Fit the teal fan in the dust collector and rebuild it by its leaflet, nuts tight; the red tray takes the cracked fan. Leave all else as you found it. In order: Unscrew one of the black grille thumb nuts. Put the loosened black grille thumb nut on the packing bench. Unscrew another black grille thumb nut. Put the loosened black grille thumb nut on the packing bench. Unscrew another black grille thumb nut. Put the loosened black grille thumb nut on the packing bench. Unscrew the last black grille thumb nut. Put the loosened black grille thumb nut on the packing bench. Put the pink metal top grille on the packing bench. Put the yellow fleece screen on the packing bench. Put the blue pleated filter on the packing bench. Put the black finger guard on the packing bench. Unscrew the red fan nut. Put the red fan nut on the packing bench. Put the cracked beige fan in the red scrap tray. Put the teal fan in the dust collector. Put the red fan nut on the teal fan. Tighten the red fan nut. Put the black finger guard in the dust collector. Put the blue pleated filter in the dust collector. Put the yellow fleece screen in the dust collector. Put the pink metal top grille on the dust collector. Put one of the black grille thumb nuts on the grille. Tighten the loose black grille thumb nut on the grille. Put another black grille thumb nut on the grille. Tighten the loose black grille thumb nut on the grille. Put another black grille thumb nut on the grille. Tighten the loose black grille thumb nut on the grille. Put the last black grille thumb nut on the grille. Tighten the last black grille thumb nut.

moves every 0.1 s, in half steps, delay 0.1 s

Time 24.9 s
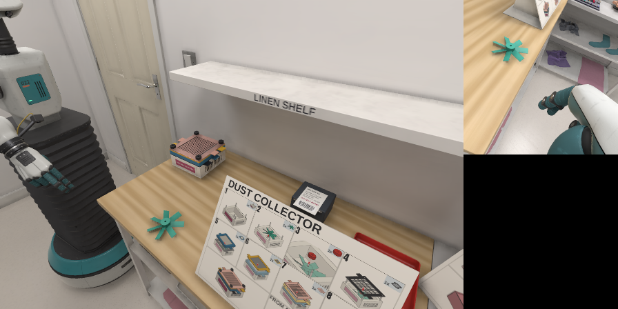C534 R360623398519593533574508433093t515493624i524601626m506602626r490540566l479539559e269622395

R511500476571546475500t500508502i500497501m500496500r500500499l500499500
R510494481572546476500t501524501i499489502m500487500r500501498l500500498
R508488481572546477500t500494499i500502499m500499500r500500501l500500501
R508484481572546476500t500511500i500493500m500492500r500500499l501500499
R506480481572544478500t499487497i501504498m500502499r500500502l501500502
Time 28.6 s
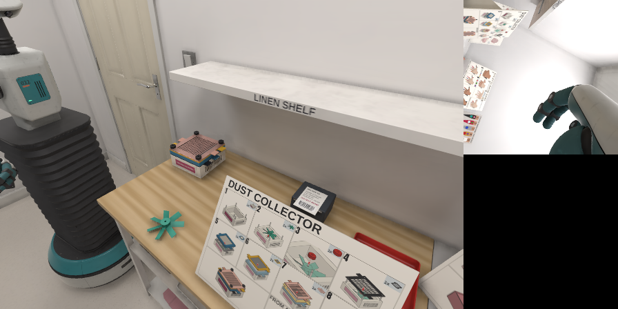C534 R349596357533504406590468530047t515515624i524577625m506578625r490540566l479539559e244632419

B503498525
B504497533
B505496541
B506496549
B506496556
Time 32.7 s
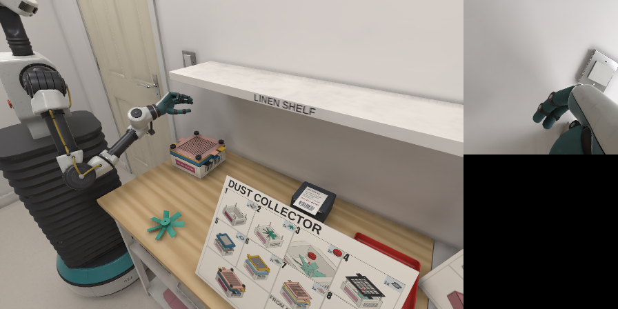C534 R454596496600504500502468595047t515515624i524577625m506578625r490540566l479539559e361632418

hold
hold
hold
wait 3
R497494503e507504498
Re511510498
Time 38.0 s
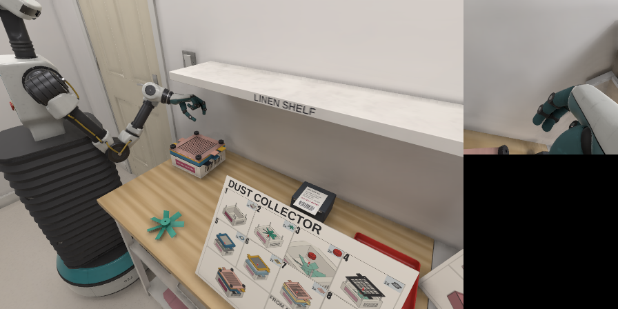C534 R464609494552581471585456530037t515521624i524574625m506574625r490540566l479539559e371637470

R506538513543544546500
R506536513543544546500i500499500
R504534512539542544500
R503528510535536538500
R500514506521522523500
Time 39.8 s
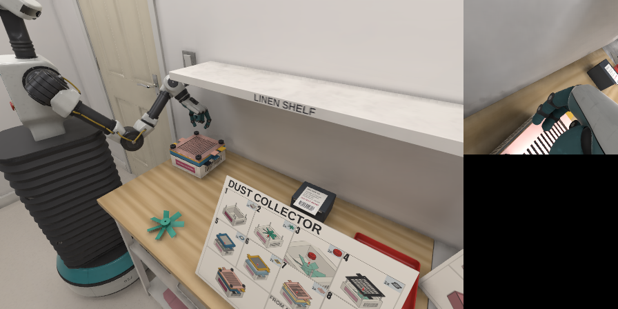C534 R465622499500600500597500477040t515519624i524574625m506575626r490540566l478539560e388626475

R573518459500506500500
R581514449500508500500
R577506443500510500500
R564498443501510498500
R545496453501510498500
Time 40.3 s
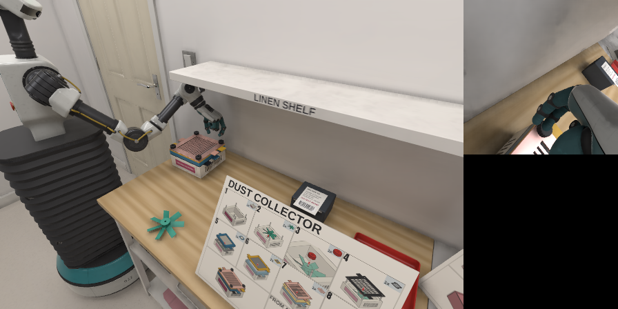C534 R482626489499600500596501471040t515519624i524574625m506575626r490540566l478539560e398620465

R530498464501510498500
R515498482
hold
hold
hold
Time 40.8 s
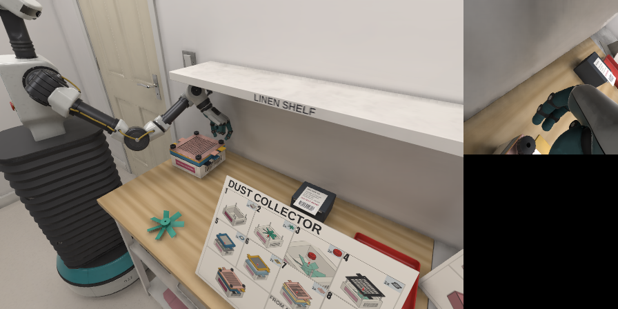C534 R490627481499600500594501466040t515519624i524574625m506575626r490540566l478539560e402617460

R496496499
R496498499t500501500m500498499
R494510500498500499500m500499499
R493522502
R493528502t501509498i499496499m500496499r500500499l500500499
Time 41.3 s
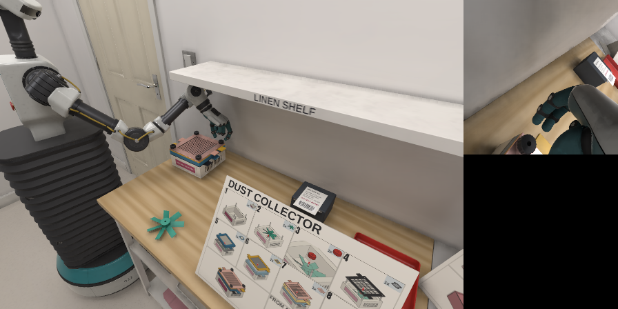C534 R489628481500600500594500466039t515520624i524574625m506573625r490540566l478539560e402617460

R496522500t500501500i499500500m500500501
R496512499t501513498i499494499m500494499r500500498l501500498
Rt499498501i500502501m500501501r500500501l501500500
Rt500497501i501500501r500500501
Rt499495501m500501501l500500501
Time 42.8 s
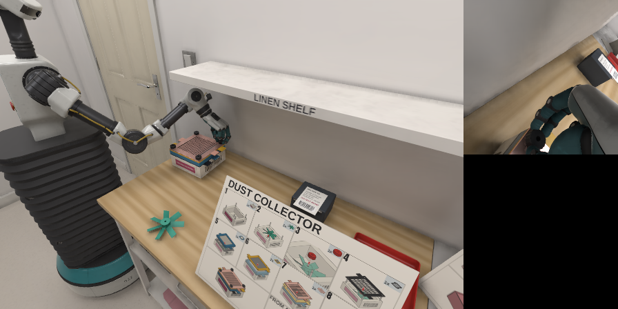C534 R489633481500600500594500466017t516533623i523564625m506564624r490540564l479539558e400620459

Rt504533484i498483494m500484493r500500497
Rt504535483i497481493m500482492l501501498
Ri497480493r500500497l500500498
Rr500500497l500500498
Rl500500498
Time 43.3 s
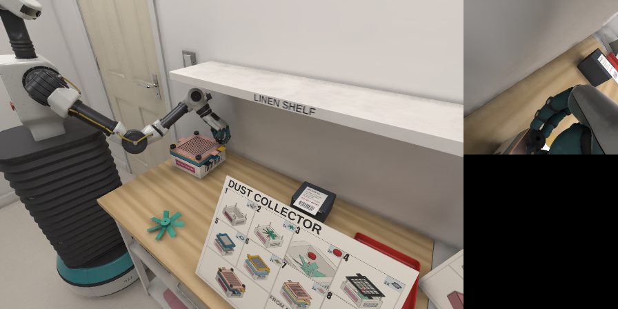C534 R489633481500600499594500466015t515533623i524564625m506564624r491540560l479539554e400620459

hold
Rt505536482r499501498l500501498
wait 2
R498496499500452500500
R499496497500406500500t505535482r500502499l500501499
R498496495500382500500
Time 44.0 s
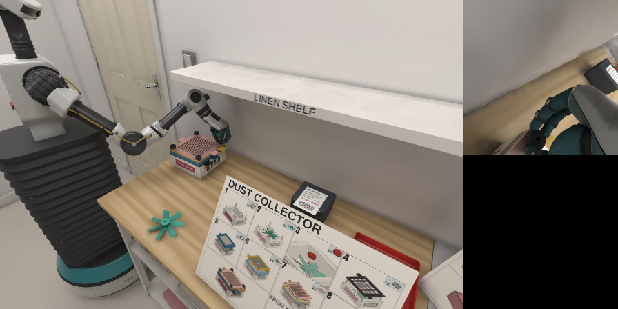C534 R489633481500600499597500476015t515533623i524563625m506564624r490541557l479540551e400620456

R497496497502382501500
R498496499502388501500t504534483i497482493m499483493l500501500
R498496499502394501500
R498496499500398500500
R498496499500402500500
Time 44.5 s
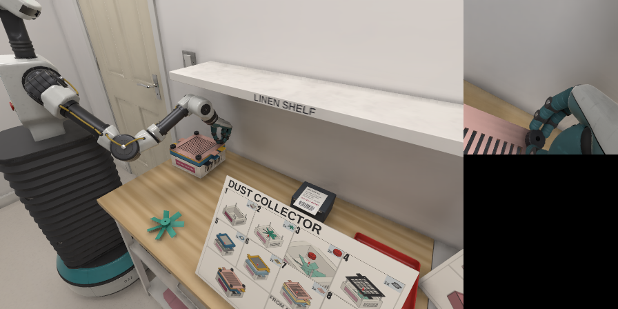C534 R489633480500600499567501575015t516533623i524563625m506564625r490542556l478542551e404611432

R498496499502410501500t503533484m499484493r500501500
R497496501502440501500t503532485i497483493
Rt502525490i497487495m500488495
R496496500500494500500t501509498i499496499m501496499r500499500
Rt500499500i500501500m501502500
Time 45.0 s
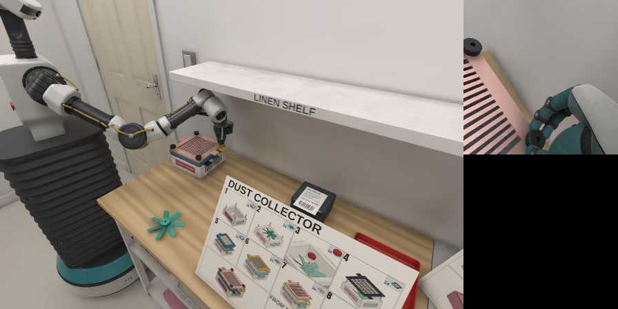C534 R489633480500600500520500598015t516533623i524563625m506563625r490543556l478542551e412603438

Rt500497500i501503500m500504500
Rt500496499i500505500m500505500
Rt500493500i500507500m500507500r500499504l500498503
Rt499493500i499504500m500504500l500499503
Rt499496501m500501500r500499507l501498506
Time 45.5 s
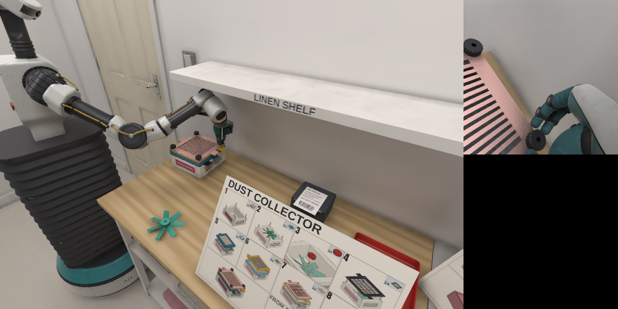C534 R489633480500600500519500598029t516526623i524570625m506570625r490541558l478541552e412602438

Rr500499505l501499503
Rr500499504
Rr500500502l500500502
Rr500500502
hold
Rl500500502
hold
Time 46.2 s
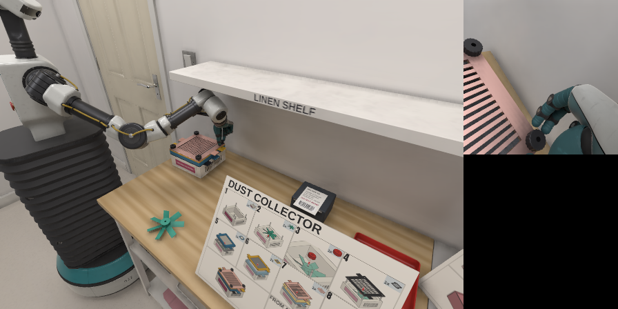C534 R489633480500600500520500598032t515524624i524571625m506570625r490540566l478540559e412602438

hold
Rl501499501
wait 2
R496494500500536500500
R494494500500574500500
R492496499500594500500
R495496502501596498500
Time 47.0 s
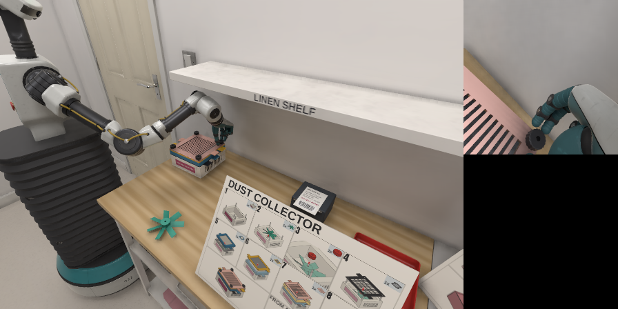C534 R489633480500600499551501586031t515524624i524571625m506570625r490540566l479539560e408606433

R496496505501600498500
R498498506500608500500
R499498504500612500500t500505500i500497500m500496500
R497496503498616499500i500496500
R497496503498614499500m500496500
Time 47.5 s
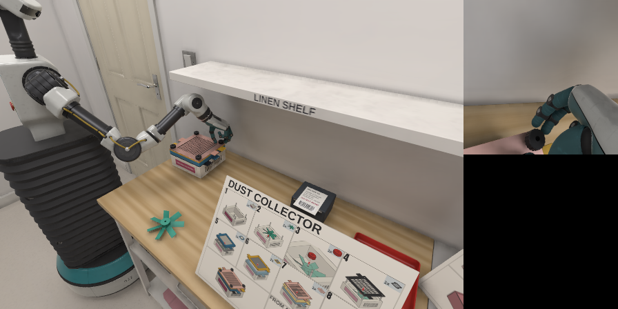C534 R489633481500600501599500510028t515526624i524569625m506568625r490540566l479539560e401618441

R494496504498578499500t500504500i500496500m500496500
R495496502497528501500t500503500i500496500m500496500
R497498497497464501500m501500500
R497498497499414502500t500503499i499499500m500497499l500500499
R496498499499386502500t501513496i499495498m500494497r500500498l500500498
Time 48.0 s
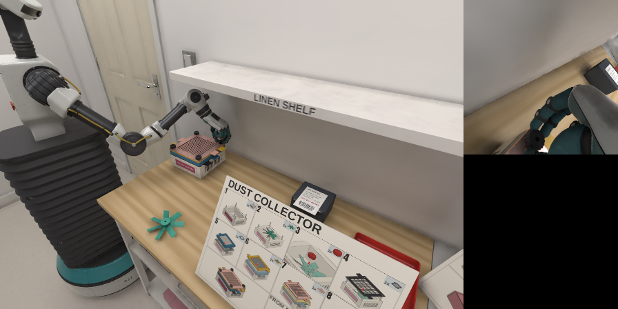C534 R489633481500600500599500484020t516530624i524565625m507565625r490540566l479539560e400620455

R496496499500382500500t502522492i498490497m499490496r500500497l500500497
R496496500502386501500t501522491i499488496m499489495l501500497
R497494501502392501500t501522492i499487496m499488496r500500497
R497494501502396501500r500500497l501501497
R497494501502400501500
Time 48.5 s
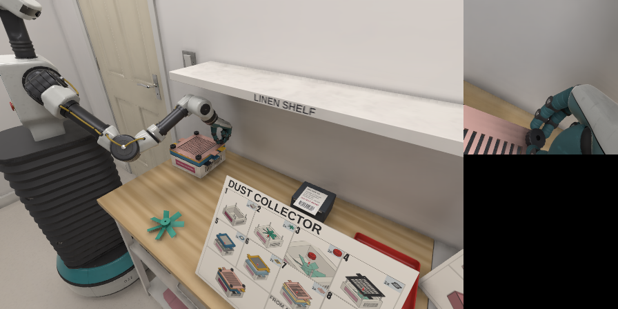C534 R489633480500600499568501573016t516533623i524565625m506564625r491540562l479539556e404612432

R497494501502406501500t501517494i498491498m500491497l500500498
R495494502502436501500t501507498i499497499m500497499r500500501l500499501
R496494500502476501500t500499500i500501500m500501500
R494496500500526500500t500498500i501504500m500503500
R494496500500568500500t500496500i501505500m500505500
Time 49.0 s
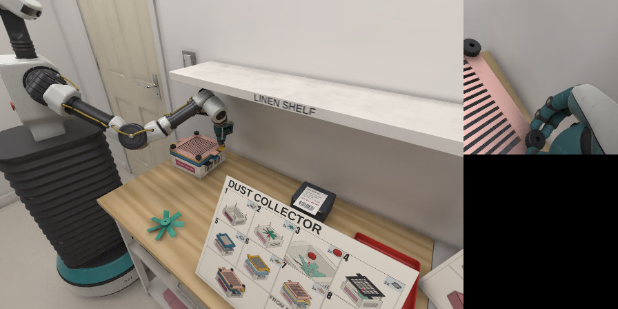C534 R490633480500600500523500597019t515531624i524565625m505564625r491540561l479539556e412603438

R494496500500590500500
R496496500501596498500i500501500
R497496503501600498500
R498496506501606498500t500498500r500500502l500500501
R498496506498612499500t500502500i499498500m501497500r499500505l500500504
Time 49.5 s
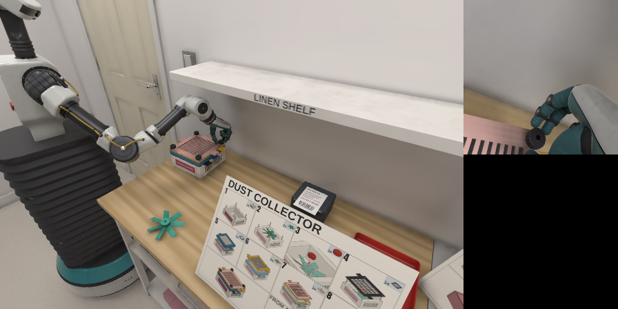C534 R489632480500600500586500551026t515527624i525569625m505569625r491540562l479539556e403613432

R497496503498618499500t500504500i499496500m501495500
R497496503498616499500t500503500
R497496503498582499500t500503500i500496500m500496500
Rt500501500i499500500m500499499
R496498499497472501500t501510497i499496499m500494497r500501498l500501498
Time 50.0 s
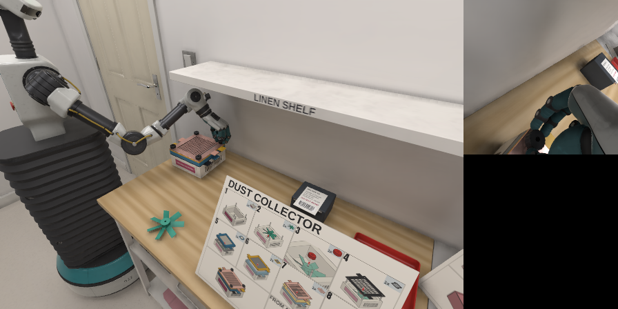C534 R489632481501600501594500467020t515530624i524565625m506565626r490540566l479539560e400620457

R495496496497416501500t502519493i499492497m499490495r500500497l501500497
R497496497500388500500t502522491i499489496m499488495
R497496497500382500500t501521492i499489497r500500497l501501497
R498494499500386500500r500500497l501500497
R498494499502392501500i498489497
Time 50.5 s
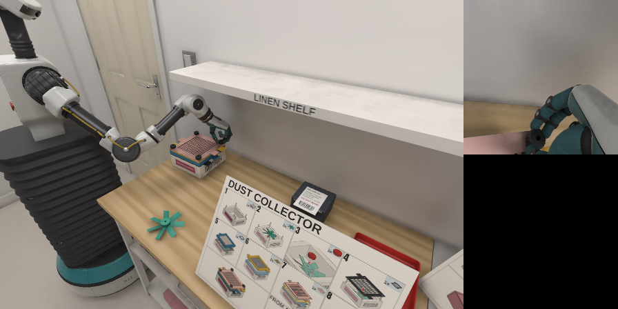C534 R489633480500600499591500542016t516533623i524565625m505564624r490540563l479539556e401617438

R498494499501396503500r500500497l500500498
R498494499502402501500
R498494499502404501500t500517494i499490497m500491497l500500498
R497494501502432501500t500507498i500496499m500496499r500500501l501500500
Rt500499500i500501500m500501500l501500501
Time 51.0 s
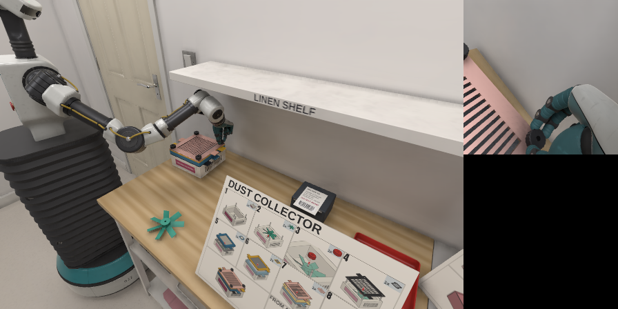C534 R489633480500600499527501596016t516533623i524564625m505564624r490540559l479539553e410605435

R496496500500522500500t500498500i500503500m500503500
R494496500500564500500t500497500i500505500m500505500
R494496500501588498500
R495496502501598498500i500502500m500502500
R497496503501600498500t500498500i500499500r500500501l500500501
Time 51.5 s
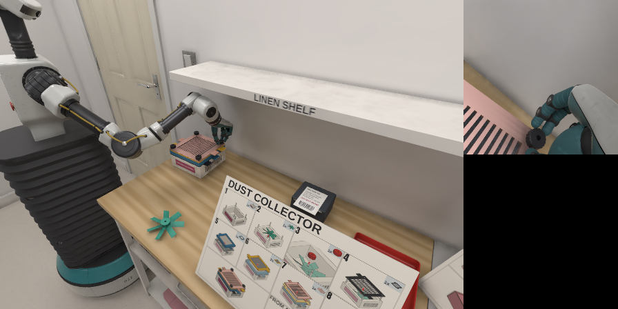C534 R489633480500600499561500579025t516529623i524569625m505569625r490540561l479539554e407608431

R498496506500606500500t500497500i500499500r500500502l500500502
R499496504500612500500t499499501m501499501r500500505l500500505
R497498503500618500500t499502501i500497501m501496501
R497496503498616499500l500500503
R494496504498586499500t500504500i500496500m500495500
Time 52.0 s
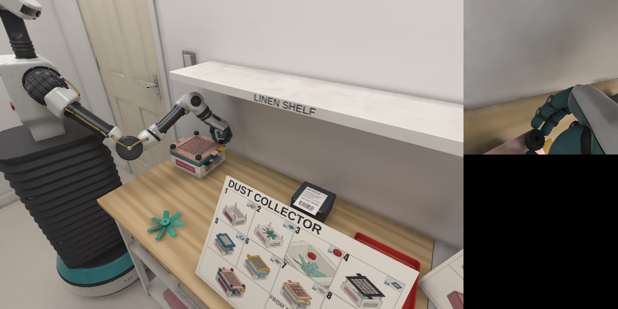C534 R489633481500600501600500493024t515528624i524567625m506567626r490540565l479539559e400619446

R495496502496540499500t500502499i500498499m500498499
R496498499497478501500t501508498i499495499m500495498r500500499l500500499
R497496497497422501500t502516495i499491498m500491496r500500497l500500497
R497496497499390502500t502524491i498487496m500487494l501500497
R497496497500380500500m500488495r500500497
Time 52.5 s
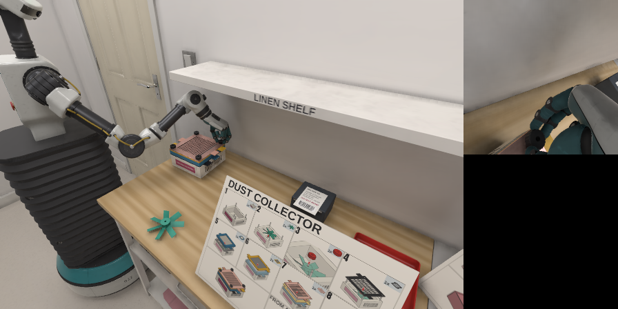C534 R489633481500600499600500500017t516532624i524564625m506564625r490540564l478539558e400620451

R498496499502384501500i498487496r500500497l501501498
R498496499502392501500l501501498
R497496501502398501500r500500497l500500498
R497496501502400501500r500500497l500500498
R498496499502402501500t501520493i498489497m499489496
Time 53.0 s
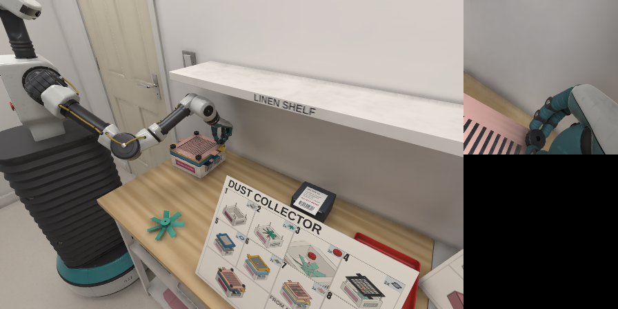C534 R489633480500600499557501582016t516533624i524564625m507564625r490540560l479540554e406610431

R496494500502428501500t500509497i499495498m500495498r500501500
R496494500500466500500t500499500i500501500m500501500r500500502l500500501
R496496500500490500500t500498500i500503500m500503500
Rt501496500i500505500m500505500
Rt500494500i500506500m500506500r500500502l500500502
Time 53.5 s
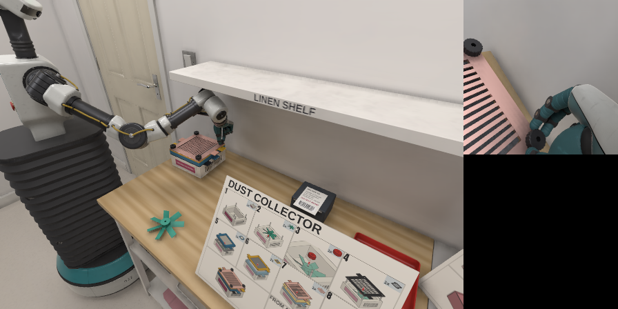C534 R489633480500600500519500598021t515530624i524566625m506566625r491540561l479540554e412602438

Rt500494500i500504500m500505500r500500503l500499503
Rm500501500r500501504l500499504
R498496499500512500500i499500500
R498494499500546500500r500500502
R496496499499576497500l501500501
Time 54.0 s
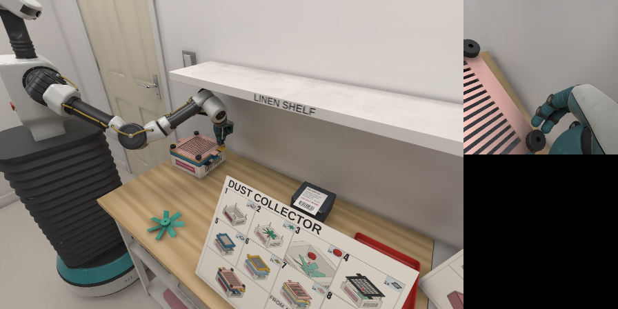C534 R489633480500600500525500597031t515524624i524570625m506570625r491541565l478539558e412603438

R496496500499594497500t500500501r499500501
R494496504501598498500
R496496505503602499500
R496496505501608498500
R497496503500614500500t500506500i500495500m500495500
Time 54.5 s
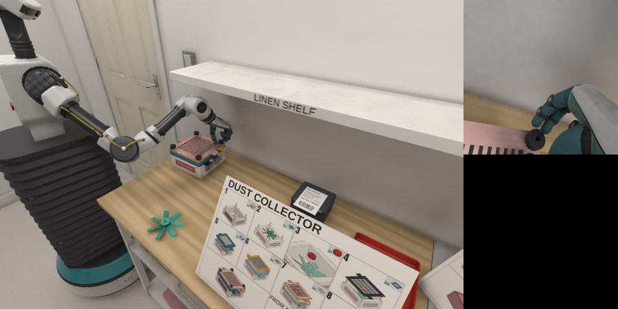C534 R489632480500600500589499545031t515524625i524570625m506570625r490540566l479539559e403614433

R497496503500618500500
R497496503498608499500t500506500
R497496503497570501500i500495500m500496500
R497496501497516501500t500507498i500497499m500497499
R496498499497454501500t501516495i499493498m499492497r500500497l500500498
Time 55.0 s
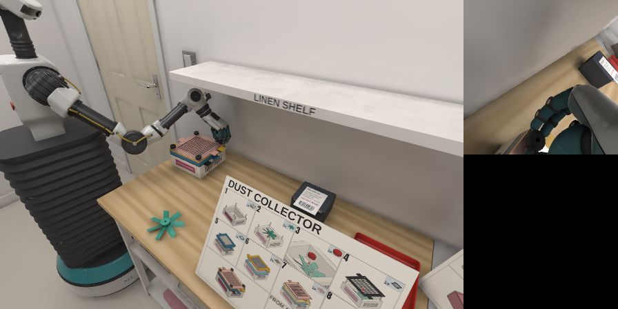C534 R489632481501600501594500466020t515530625i524565626m506565625r490540566l479539559e400620457

R497498497497406501500t503525490i498490496m499489495
R497496497500386500500i498490497l501500497
R499496497500382500500t501524491i498488497m500489496r500500497l501501497
R498496499502388501500t499523491i499488496
R498496499502394501500i499487496r500500497l500500498
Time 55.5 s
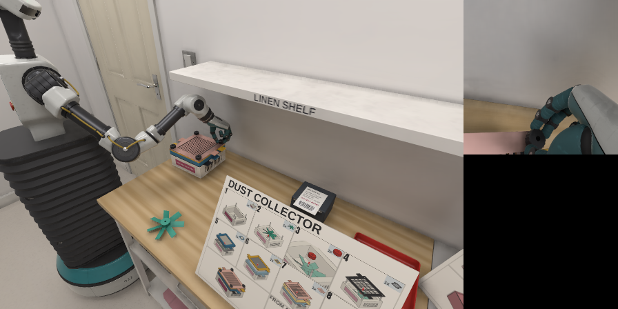C534 R489633481501600499588500547016t517533624i523564625m506563624r490540562l479540556e402616437

R498496499502398501500t499522492m500490496r500501497l500500498
R500496500502400501500
R500496500502410501500t500515495i498492498m500493497r500500499
R497494501502442501500t500504499i499498500m500498500r500499501l500500501
R497496501500484500500t500499500i500501500m500502500
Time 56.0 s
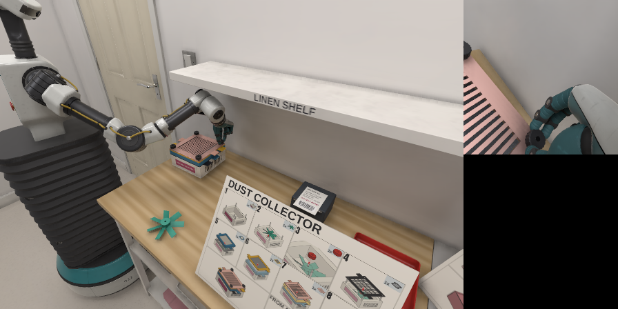C534 R490633480500600500525500597016t516532624i524564625m506563625r490540559l479540553e411604436

R496496500500534500500t500497500i500503500m500504500
R496496500500572500500t499494500i500505500m500506500r500500501
R494496500500592500500t499493500i500507500m500506500r500500503l500500502
R495496502501600498500t499495500i500506500m500503500r500501503
R496496505501602498500i500501500r500501503
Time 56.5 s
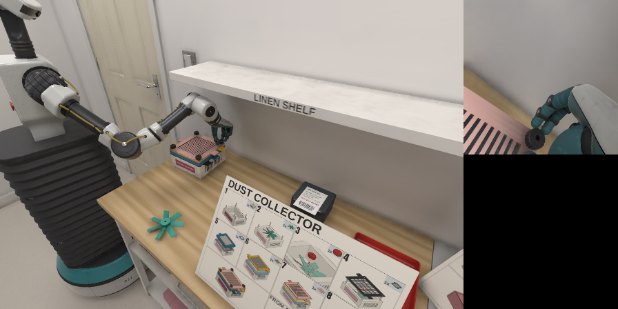C534 R489632480500600500566500575030t516525624i524570625m506570625r490540562l478540555e406609431

R498496506501608498500r500501503l501500502
R497498503500612500500t499505500i500494500m500496500r500500503l501499503
R497498503500616500500
R497496503500610500500i500495500m501496500
R496496505497574501500t500504500i500495500m501496500l500500501
